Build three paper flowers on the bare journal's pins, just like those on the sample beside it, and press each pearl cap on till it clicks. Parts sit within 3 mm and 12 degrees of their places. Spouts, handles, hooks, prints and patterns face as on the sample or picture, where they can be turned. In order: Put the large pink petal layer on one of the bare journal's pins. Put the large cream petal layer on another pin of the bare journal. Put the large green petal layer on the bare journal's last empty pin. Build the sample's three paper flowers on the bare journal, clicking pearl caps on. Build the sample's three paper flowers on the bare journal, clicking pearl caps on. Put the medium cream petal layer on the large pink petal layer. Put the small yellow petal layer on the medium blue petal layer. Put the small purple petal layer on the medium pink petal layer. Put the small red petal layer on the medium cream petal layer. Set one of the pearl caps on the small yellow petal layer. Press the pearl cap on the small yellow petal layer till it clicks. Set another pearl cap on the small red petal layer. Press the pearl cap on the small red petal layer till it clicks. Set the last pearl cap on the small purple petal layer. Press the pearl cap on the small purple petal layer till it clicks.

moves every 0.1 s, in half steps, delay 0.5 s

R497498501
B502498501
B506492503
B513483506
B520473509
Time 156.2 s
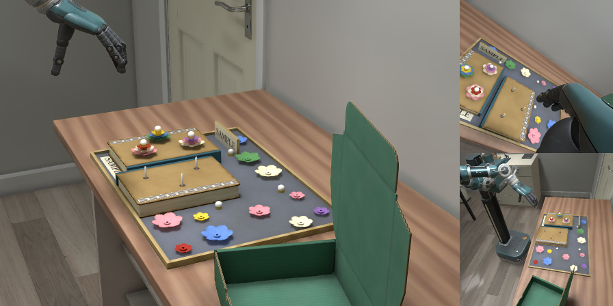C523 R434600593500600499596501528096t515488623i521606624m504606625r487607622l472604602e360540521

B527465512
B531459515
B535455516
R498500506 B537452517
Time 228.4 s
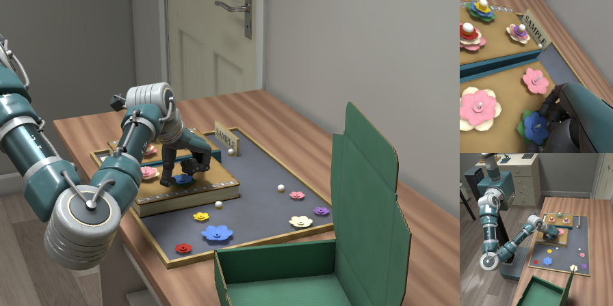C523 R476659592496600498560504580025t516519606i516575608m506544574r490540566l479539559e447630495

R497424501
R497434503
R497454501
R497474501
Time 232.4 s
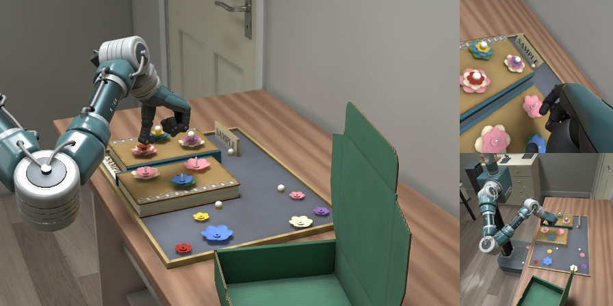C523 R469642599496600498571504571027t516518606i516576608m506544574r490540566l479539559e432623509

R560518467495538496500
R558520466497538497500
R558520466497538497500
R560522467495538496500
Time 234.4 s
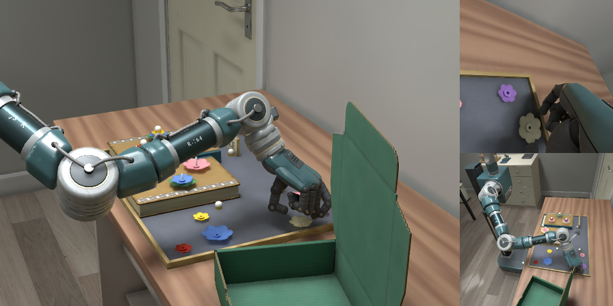C523 R533665565497600492595500468027t516518606i516576608m506544574r490540566l479539559e443630529

hold
R497496501
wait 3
R499504502500502500500
R501512503
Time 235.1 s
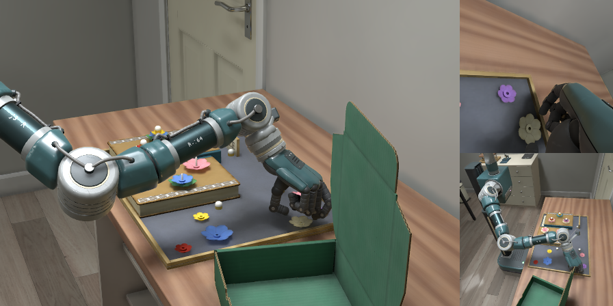C523 R533666565497600491595500468027t516518606i516576608m506544574r490540566l479539559e443630530

R498516504501502498500
R497516503
R497510501
hold
R497500501
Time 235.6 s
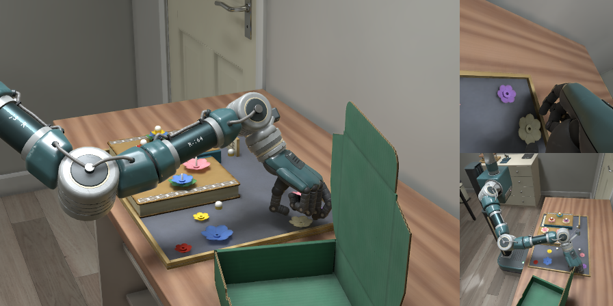C523 R534666565497600491595500468027t516518606i516576608m506544574r490540566l479539559e443630530

Rt500503500i500497500
Rt500501500i500498500
Rt500501500m500500498r500500499l500500499
Rt501502500i500498500m500500501r500500501l501500500
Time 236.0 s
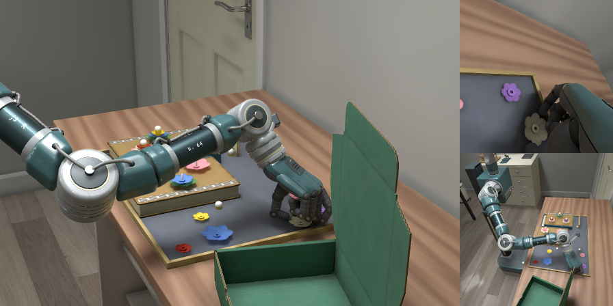C523 R534669565498600492594499467027t516518606i516576608m506544574r490540566l479539559e442631530

Rt501500500m500500499r500500499
Rt500501500m500500501r500500501l500500501
Ri500499500r500500499
Rm500500499l500500499
Rt500501500i500499500m500500501r500499500l501500500
Ri500499500m500500499r500500499l500500499
Rm500500499l500500499
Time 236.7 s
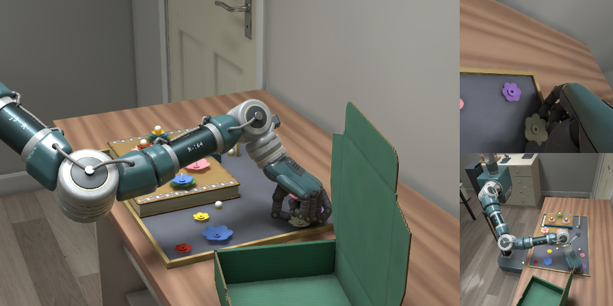C523 R534669565498600492594499467023t517520606i517572608m506544574r490540566l479539559e442631531

Rt500501500i500499500m500500498r500501498
Rm500500498l500501499
Ri500499500
hold
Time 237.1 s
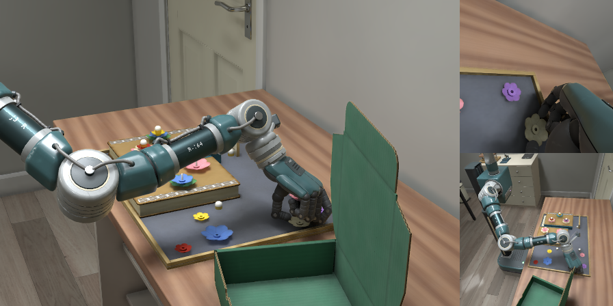C523 R534669565498600492594499467021t516521606i517571608m506544574r490540565l479539559e442631531

hold
R497496501m500500501
R497492501r500500501
R497486501l501499501
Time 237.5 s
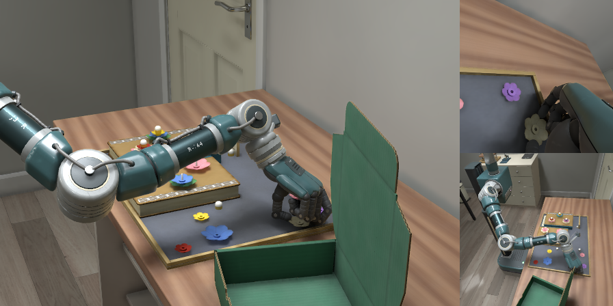C523 R534669565498600492594499467020t516522606i517571608m506544572r490541564l478539558e442631531

R497478501i500501500
R497470501
R497468501500500500500
R497472501m500500501
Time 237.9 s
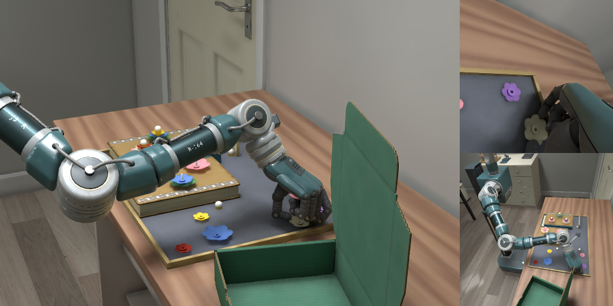C523 R534669565498600492594499467020t516522606i517570608m506544572r490541564l478540558e442631531

R497482501
hold
hold
hold
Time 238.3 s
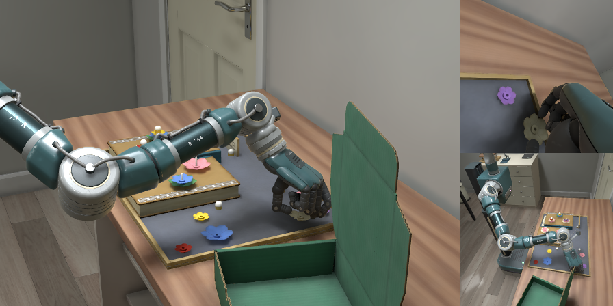C523 R534664565498600492594499467020t516522606i517571608m506544572r490541565l479539559e443630530

R486496511
R471494527500498500500e498500495
R452486545502496501500
R438478558504494502500
R427470568504492500500m500500501r500500502l500500501
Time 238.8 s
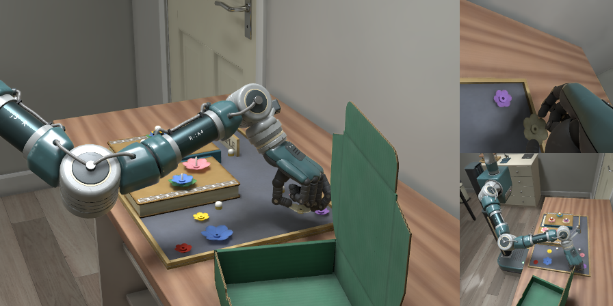C523 R534662565498600492594500467020t516522606i517571608m506544573r490541565l479539559e444629530

R422466573504490500500
R435470559504490502500
R466484533
hold
